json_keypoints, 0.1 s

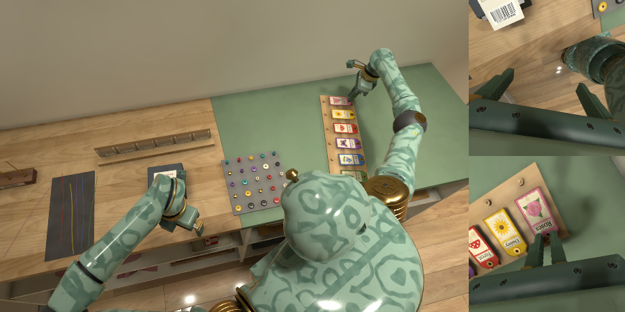R 488 -674 48, 14 10 -99, 59 -81 0, 13. L 400 202 184, 0 -1 -100, -86 -50 0, 110. Base. Camera 129 242 964, 39 -32 -86, -60 -80 2
{"right": {"points": [471.4, -686.8, 166.0, 478.2, -661.2, 47.8, 497.5, -687.8, 47.7]}, "left": {"points": [399.4, 202.2, 303.9, 343.4, 168.8, 184.0, 455.7, 234.3, 183.8]}, "base": [0.0, 0.0, 0.000]}

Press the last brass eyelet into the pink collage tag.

{"right": {"points": [472.5, -687.8, 156.3, 480.9, -664.6, 38.1, 496.8, -686.4, 38.0]}, "left": {"points": [399.6, 202.3, 303.8, 343.6, 168.8, 183.9, 455.9, 234.3, 183.7]}}
